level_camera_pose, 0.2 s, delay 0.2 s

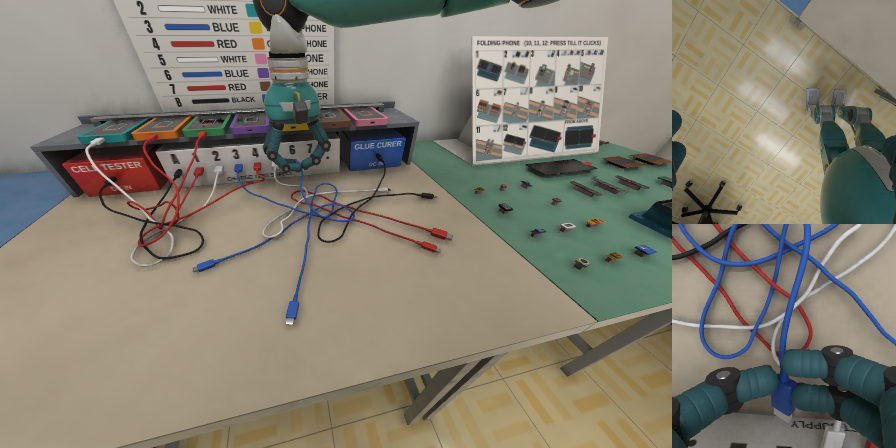R -71 193 409, 0 100 0, -94 0 -35, 5, tips 0 -12 131, 12 7 130, -12 11 130. L -401 -236 -157, 0 100 0, 70 0 72, 126, tips 0 75 145, 12 -74 147, -12 -74 147. Base. Head -46 39. Camera 255, 0 63 78, 100 0 0
R482548352500600500406500465005t500500500i500500500m500500500 L400441211500600500570500572126t500500500i500500500m500500500 B500500500 E500500

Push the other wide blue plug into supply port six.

R483548338500600500412500452000t500514490i500491494m500487495 E501500
